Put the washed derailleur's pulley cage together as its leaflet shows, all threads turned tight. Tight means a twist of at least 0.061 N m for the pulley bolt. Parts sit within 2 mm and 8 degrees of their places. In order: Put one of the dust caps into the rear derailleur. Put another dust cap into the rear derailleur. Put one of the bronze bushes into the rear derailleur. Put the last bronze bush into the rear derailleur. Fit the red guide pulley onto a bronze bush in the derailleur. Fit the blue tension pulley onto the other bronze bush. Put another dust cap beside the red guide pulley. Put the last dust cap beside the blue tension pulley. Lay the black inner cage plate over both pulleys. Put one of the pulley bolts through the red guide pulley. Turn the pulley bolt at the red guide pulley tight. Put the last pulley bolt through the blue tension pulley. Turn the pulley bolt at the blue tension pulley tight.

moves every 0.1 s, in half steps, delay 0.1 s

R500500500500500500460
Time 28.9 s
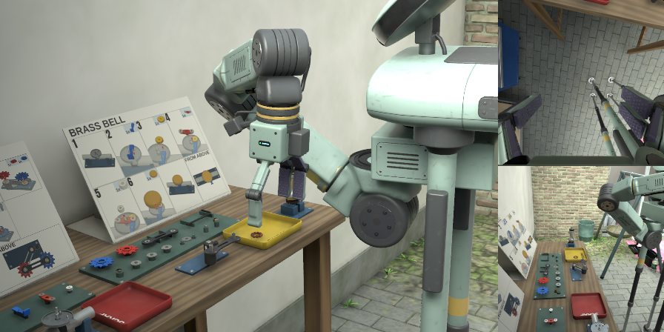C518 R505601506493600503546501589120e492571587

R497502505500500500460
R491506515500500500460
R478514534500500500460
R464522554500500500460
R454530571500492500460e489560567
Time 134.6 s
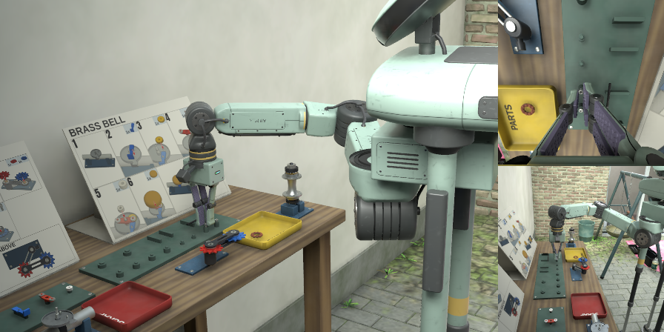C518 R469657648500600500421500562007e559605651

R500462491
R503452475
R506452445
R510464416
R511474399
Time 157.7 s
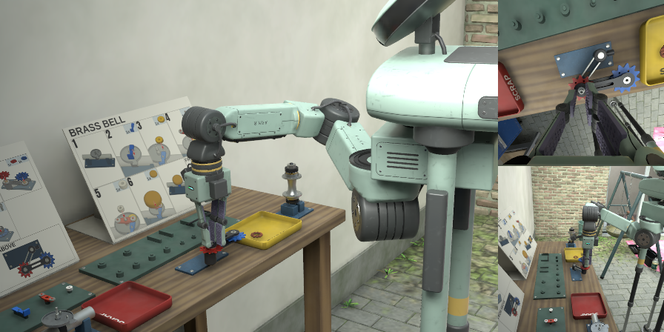C518 R475650598500600500563500577015e547603649

R504500506500374500500e506500501
R501500507500374500500e503510503
R499500506500374500500e506496501
R497500505500376500500e502502501
R497500507500376500500e504494500
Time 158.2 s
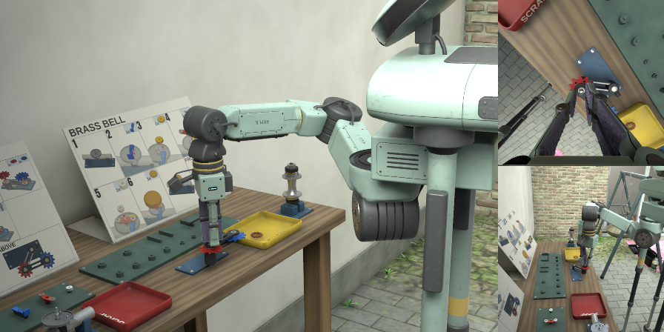C518 R475650599500600500458500591015e548604650

R496500505500376500500e497510503
R496500505500374500500e500498500
R493500501500374500500e495508502
R492500503500374500500e497490497
R494500499498376499500e494502499
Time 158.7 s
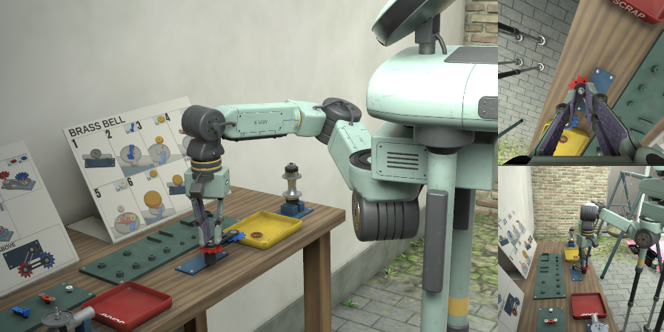C518 R473650600500600500400500492015e547604650

R494500499500376500500e496494498
R493500497500376500500e491504500
R495500496500374500500e495492497
R496500494500374500500e492502498
R498500495500378500500e497490497
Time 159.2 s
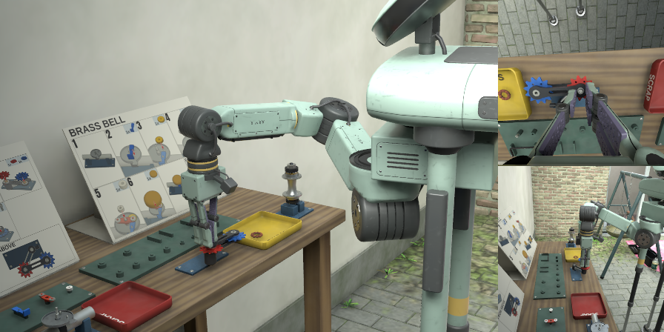C518 R472650599500600500451500413015e546603649

R498502495500392500500e496502500
R500500496500420500485
R501500498500480500500
R499500502500544500500
R502500505500590500500e517464492
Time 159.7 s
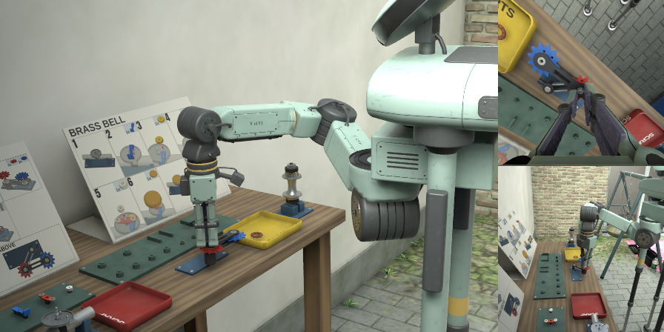C518 R472650599500600500490500400008e546603649

R502500505500614500500
R504500506500622500500
R505500504500626500500e518466491
R505500503500626500500e514478493
R506500501500626500500e507496499
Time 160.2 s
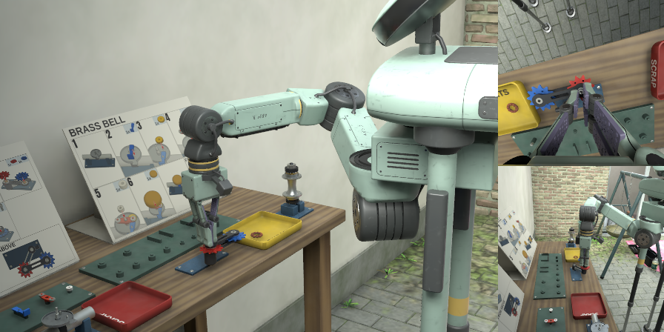C518 R473650600500600500409500459006e550594647

R506500501500626500500e506500501
R507500499500626500500e504504502
R506500496500624500500e502504501
R504500495500624500500e502500501
R504500495500624500500e499504502
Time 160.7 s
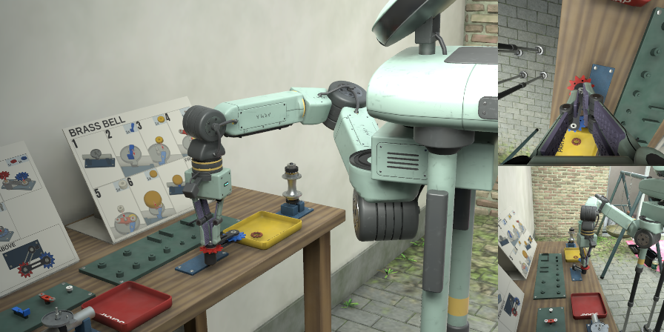C518 R475650600500600500423500564006e552594647

R503500495500624500500e501496498
R502500492500626500500e497504501
R499500493500624500500e496502500
R499500493500624500500e496500500
R497500492500624500500e494500499
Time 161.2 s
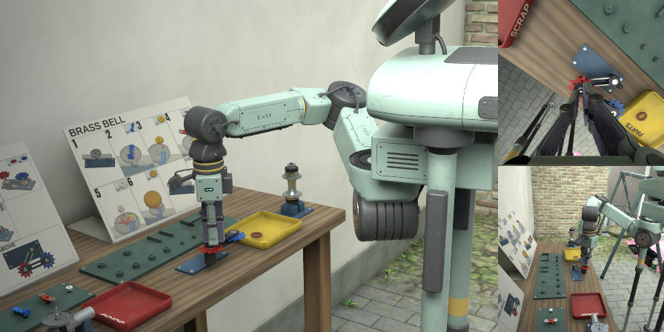C518 R475650598500600500523500597006e551594647

R496500494500624500500e495494497
R494500495500626500500e493502501
R494500495500626500500e495496497
R493500497500624500500e493504501
R492500498500626500500e494500499
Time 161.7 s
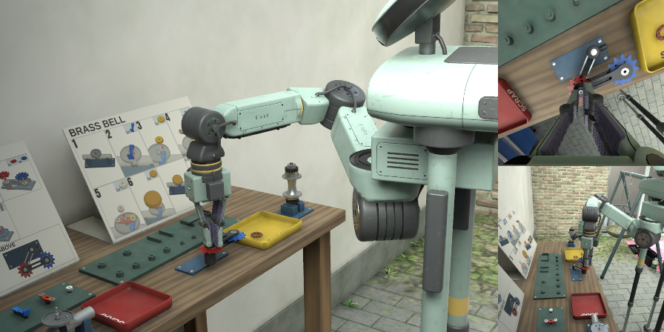C518 R474650597500600500597500524006e549594647

R493500501500622500500e494502499
R495500502502604501500
R495500502502586501500
R497500501500550500500e503480493
R500500500500520500500
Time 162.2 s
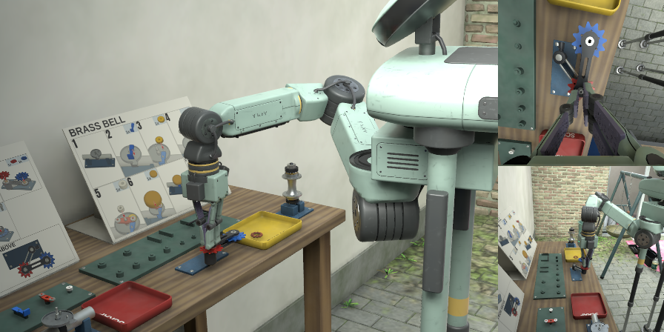C518 R473650597500600500584500445006e549590645

R500500500
hold
R500500500500494500510
R501500498500468500509
R503500499500438500500
R505500498500408500500e491544515
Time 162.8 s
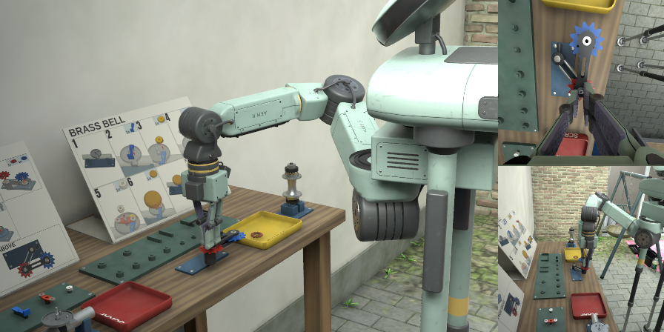C518 R473650597500600500590500456013e549593646

R507500499500386500500
R506500501500378500500
R507500503500374500500
R506500505500374500500e499524506
R505500504500374500500e504506502
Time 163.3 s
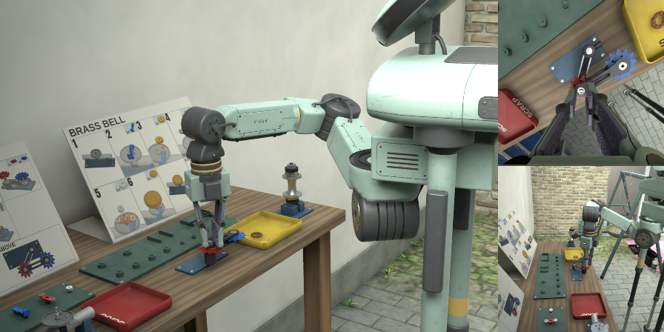C518 R474650597500600500585500553015e547604650

R505500504500374500500e507494499
R502500505500374500500e504504502
R501500507500374500500e504504502
R499500506500374500500e504498500
R498500508500376500500e503498499
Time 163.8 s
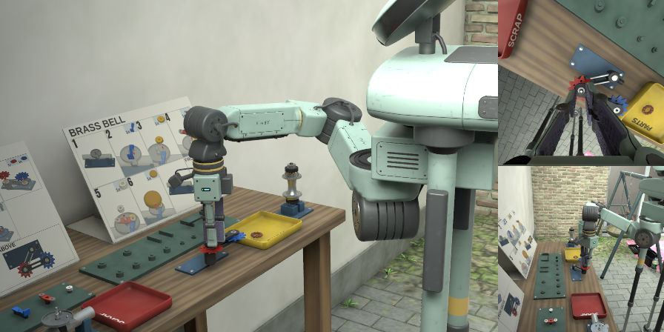C518 R475650599500600500490500599015e548604650

R497500505500376500500e501496498
R496500505500372500500e497504501
R494500504500374500500e496498498
R492500503500376500500e494502499
R493500501500376500500e495496497
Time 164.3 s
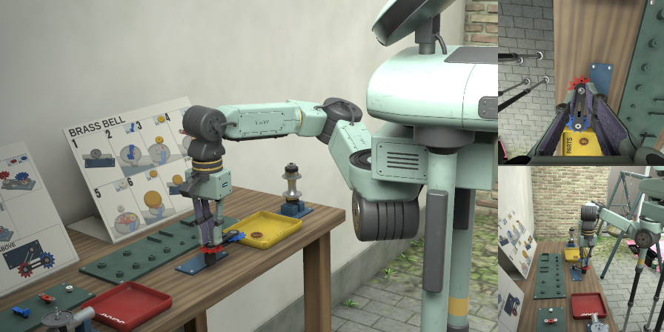C518 R474650600500600500403500525015e548604650

R494500499500376500500e494500499
R494500499500374500500e494498499
R495500497500374500500e492500498
R495500496500378500500e495496497
R496502494500374500500e492502498
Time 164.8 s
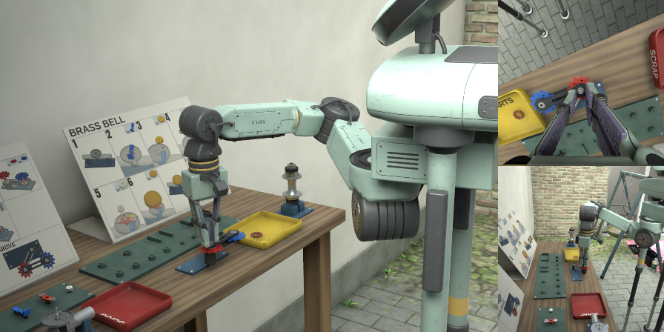C518 R472650600500600500426500433015e546604649

R496500494500378500500e488512501
R498500495500392500500e494500499
R500500496500420500485e499492497
R501500498500482500500
R501502503500542500500
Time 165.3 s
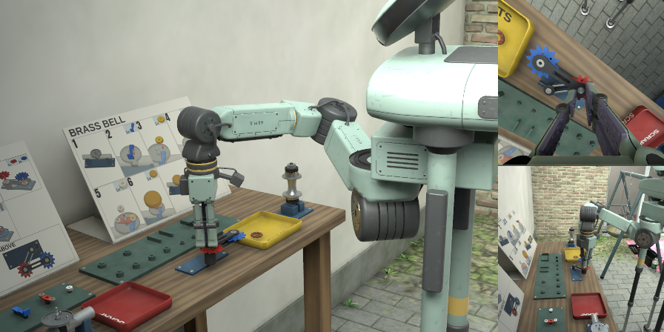C518 R472650599500600500501500400009e545603649

R502500505500590500500
R502500505500612500500
R505500504500622500500
R505500504500626500500e514476493
R505500503500626500500e511484496
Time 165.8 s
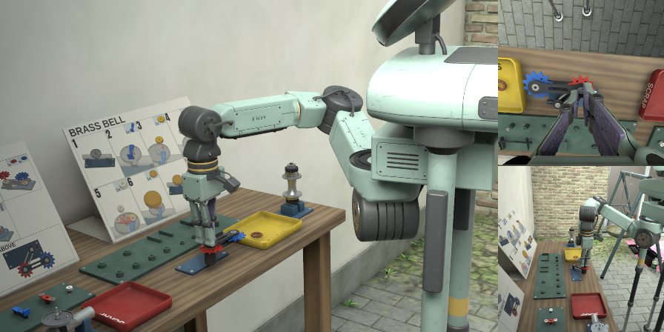C518 R473650600500600500419500441006e550595647

R506500501500624500500e506498501
R507500499500624500500e506500501
R505500498500618500500e504504502
R503500497500590500500
R502500496500562500500e503494499
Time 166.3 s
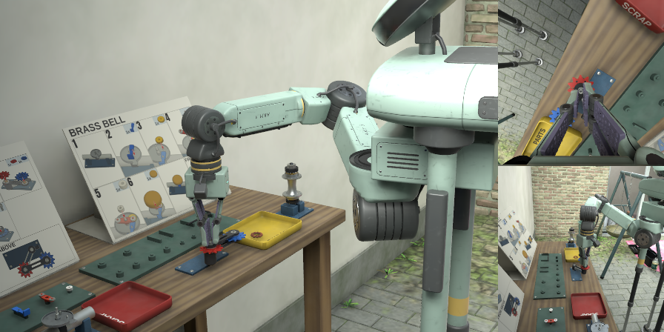C518 R474650600500600500407500538006e551594647

R501500498500544500500e498510504
R501500498500542500500e495518506
R501500498500540500500
R502500496500546500500
R502500496500572500500e500500500
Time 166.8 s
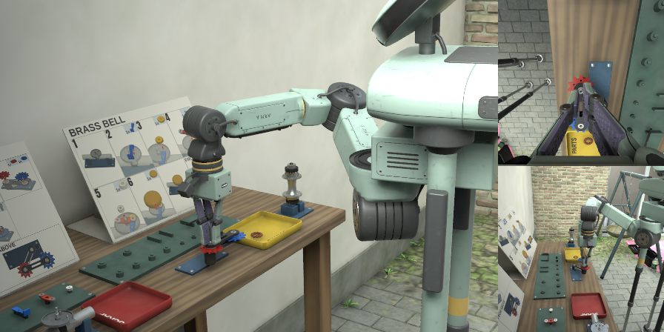C518 R475650600500600500426500567006e552594647

R501500494500602500500e499504502
R501500494500622500500e497504501
R499500493500626500500e497502501
R499500493500626500500e496496498
R497500492500624500500e494500499
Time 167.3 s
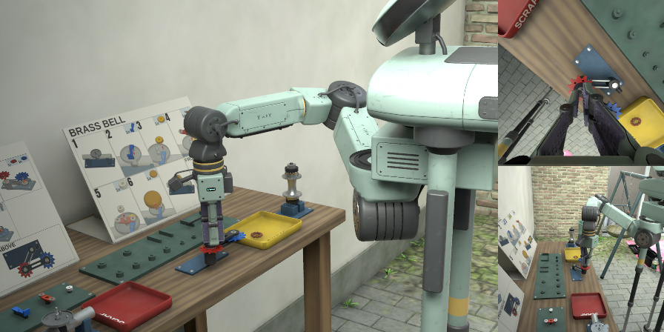C518 R475650599500600500512500599006e551594647

R496500494502624501500e495496497
R494500495502626501500e491504500
R493500497500624500500e493502501
R492500498499624502500e494500499
R492500498500626500500e494500499
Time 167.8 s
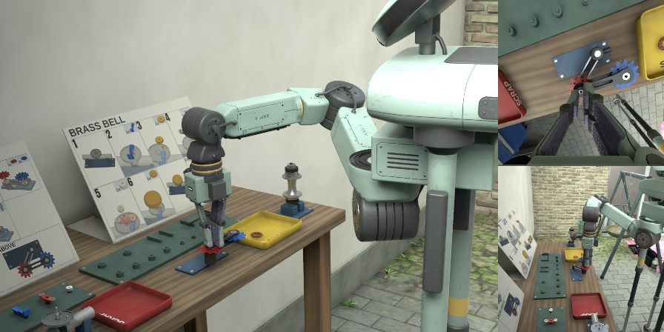C518 R474650597501600500593500536006e549594647

R493500501502624501500e496498498
R495500502502606501500
R495500502502586501500
R497500501500550500500
hold
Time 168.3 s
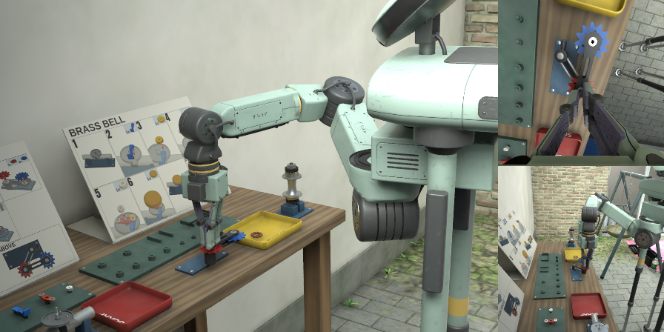C518 R473650597500600500584500445006e549589645

hold
hold
R502500501500472500510
R503498499500442500509
R505500498500412500500
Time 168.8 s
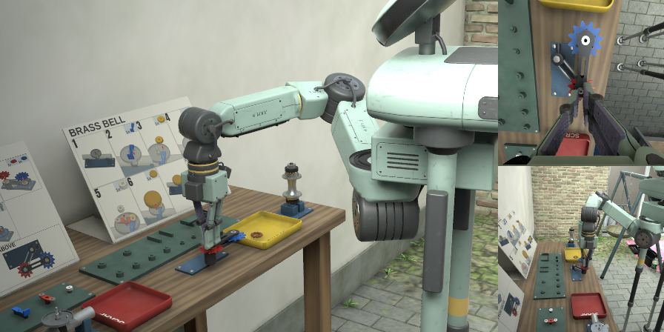C518 R473650597500600500589500455010e549591646

R505500498500396500500e489552519
R506500501500388500500
R506502501500386500500
R505502503500386500500
R505500503500388500500e501514503
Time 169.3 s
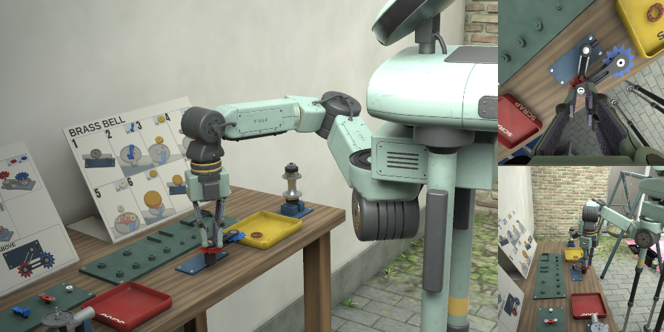C518 R474650597500600500590500544015e547604649

R505500504500386500500e504502500
R504500506500386500500e507494499
R501500507500388500500e504504502
R499500506500386500500e505492498
R499500506500388500500
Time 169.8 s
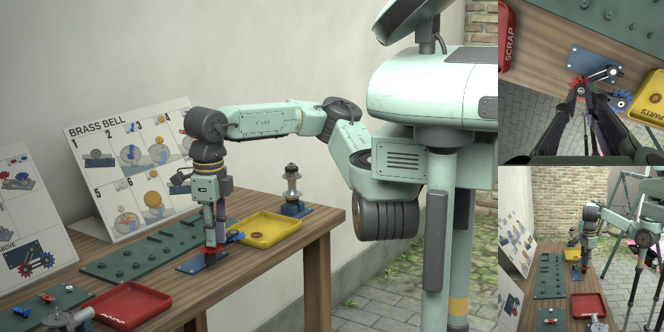C518 R475650599500600500502500600015e548604650

R499500506500386500500e503498499
R497500505500388500500e497506501
R496500505500388500500e502486496
R495500502500402500500
R497500503500426500485
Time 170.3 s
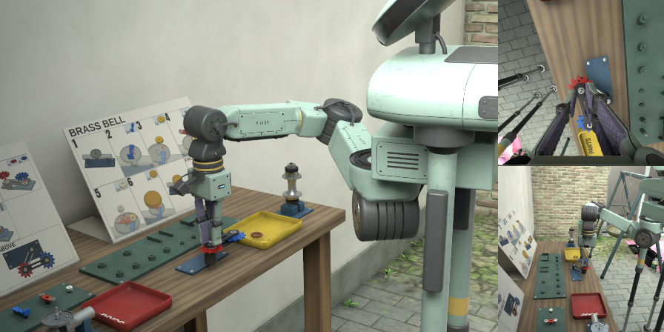C518 R474650600500600500424500565015e548604650

R500500500500476500500
R502500501500524500500
R503500497500564500500
R503500497500584500500
R503500497500594500500
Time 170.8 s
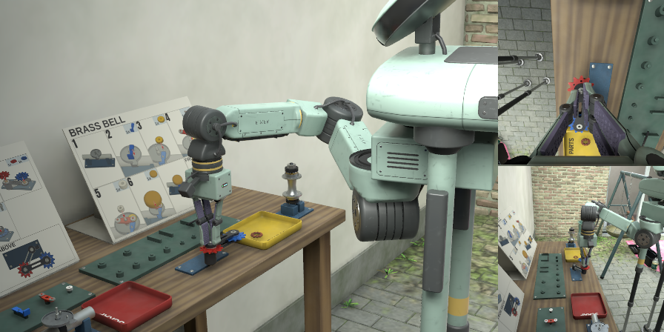C518 R475650600500600500428500570007e550601649

R502500496500592500500
R502500496500578500500
R502500496500562500500
R501500498500548500500e500490496
R501500498500542500500e495508502
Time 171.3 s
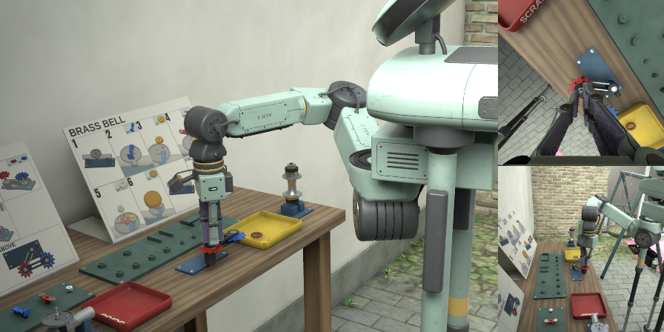C518 R475650599500600500489500599006e552593647

R501500498500540500500
R501500498500540500500
R501500498501538498500e500490496
R499500497501538498500e495506502
R499500497500538500500e491518505
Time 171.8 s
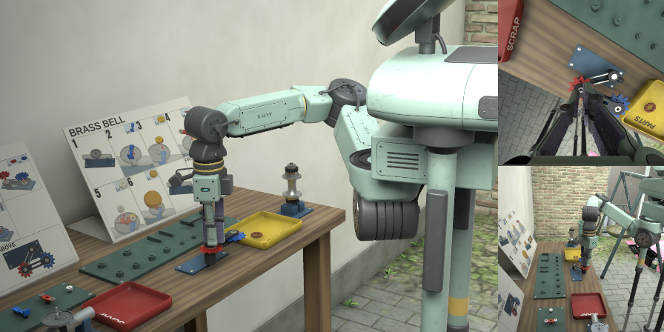C518 R475650598500600500524500597006e551594647

R499500497500540500500
R499500497500540500500
R499500497500538500500e501492498
R499500497500538500500e497506503
R499500497500538500500e492520507
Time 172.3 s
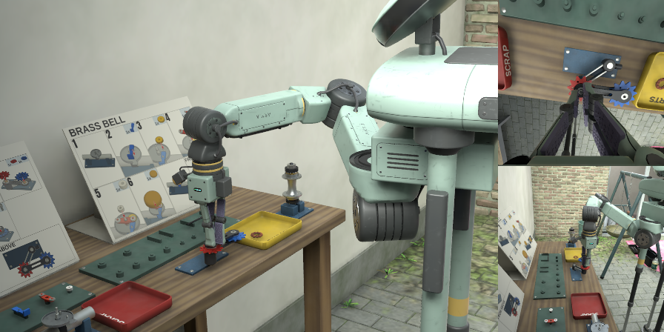C518 R475650598500600500555500583006e550594647

R499500497500540500500
R499500497500540500500
R499500497500540500500
R499500497500538500500
R499500497500538500500e497504501
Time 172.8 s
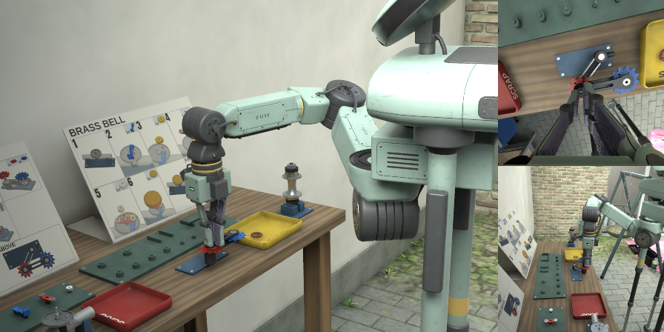C518 R474650598500600500581500559006e550592646

R499500497500538500500e492522507
R499500497500538500500
R499500497500538500500
R498500499500538500500e502490496
R498500499500540500500e497506503
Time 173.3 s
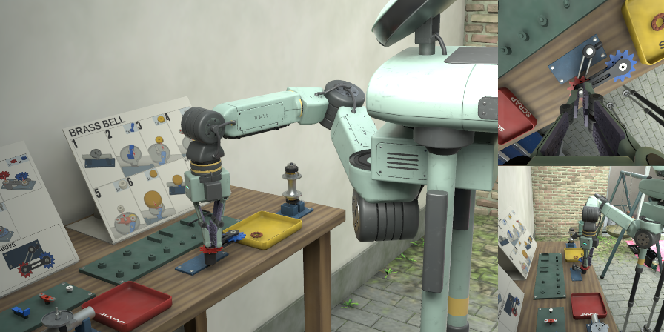C518 R474650597500600500597500525006e550593646

R498500499500540500500e492518507
R498500499500540500500
R500500500500494500500e501496498
hold
hold
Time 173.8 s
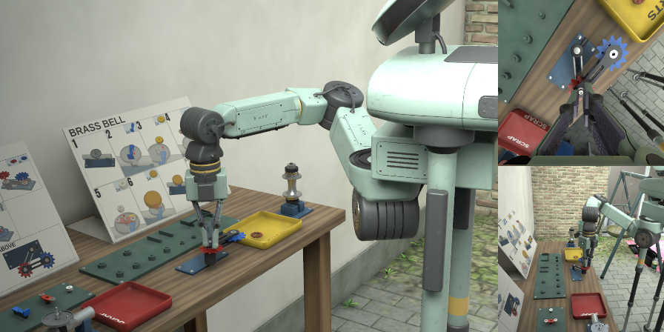C518 R474650597500600500599500512006e549594647

hold
hold
R500500500500512500500
R498500499500526500500
R498500499500526500500e500500500
R500500500500520500500
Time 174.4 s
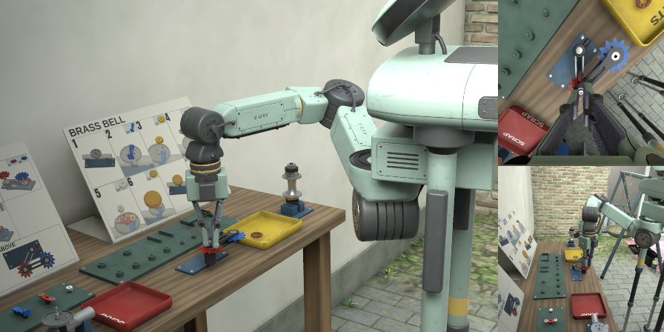C518 R474650597500600500600500502006e549593646

R500500500e497514505
Re498508504
hold
hold
R500500500500506500500
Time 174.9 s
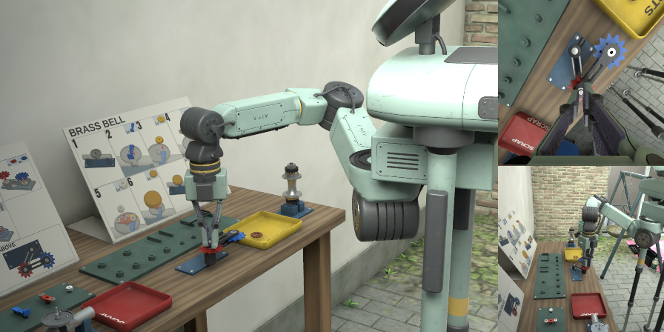C518 R474650597500600500600500496006e549594647

R500500500500512500500
R500500500500516500500
R500500500500516500500
hold
hold
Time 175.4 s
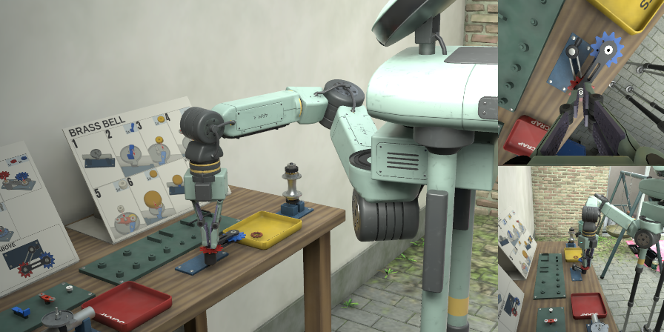C518 R473650597500600500599500487006e549593646

hold
R500500500500502500510
R500500500500502500509
hold
hold
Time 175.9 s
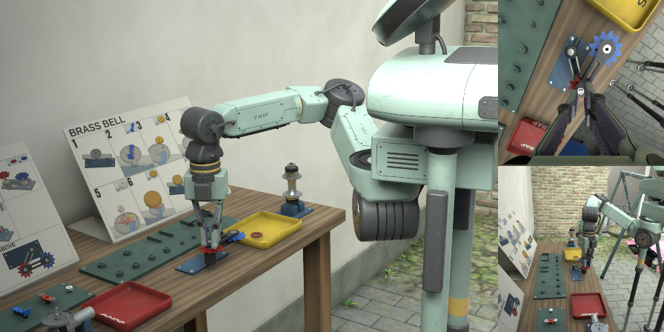C518 R473650597500600500599500486016e549593646

R500496500
R500488500
R500482509500488500500
R501478527498468499500
R500484547498446499500
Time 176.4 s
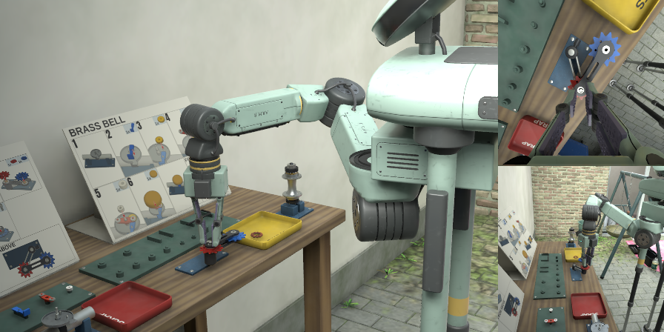C518 R474647598500600500600500491015e550593647

R500494557500430500500
R500504562500420500500
R500508562500416500500e518536513
R501510560502416501500e523516506
R501508560502414501500e522512504
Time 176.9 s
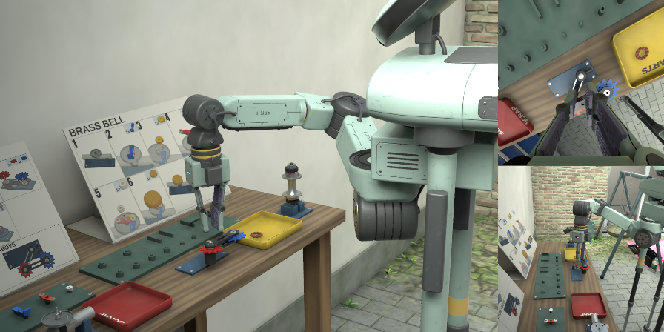C518 R474647613500600499585500553015e556602650

R502508563502414501500e524502500
R502508563500414500500e522506501
R502508563500414500500e519508502
R501508560500416500500e515502500
R501508560502416501500e513506501
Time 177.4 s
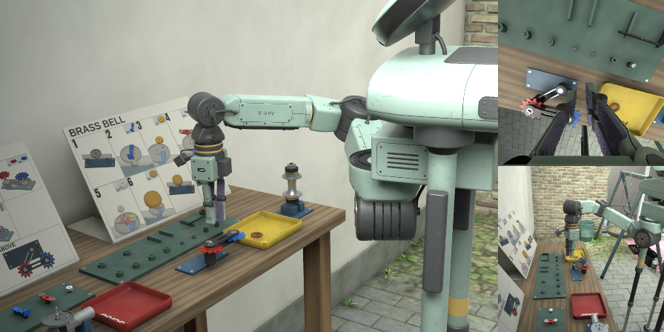C518 R474649629500600499525501597015e561604650

R501508560502416501500e515502500
R502510563500414500500e512498499
R502508563500414500500e511504501
R499508559500416500500
R501512560502414501500
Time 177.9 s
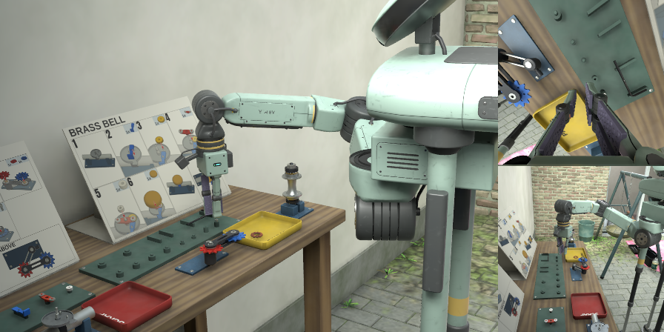C518 R475651646500600499446501584015e563606651

R501518555502430501500e504502500
R501524545502460501500e508490497
R501522531500482500500e505492498
R500516513e502502501
Re502504501
